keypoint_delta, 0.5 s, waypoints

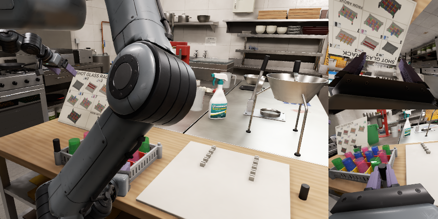R -115 374 586, 14 17 98, 99 0 -14, 20. L -475 176 1095, 30 64 71, -92 0 38, 94. Base. Camera 1307, 1 31 95, 100 -3 0

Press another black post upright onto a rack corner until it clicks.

R500497501481504502517504497 L500500500 B500500500
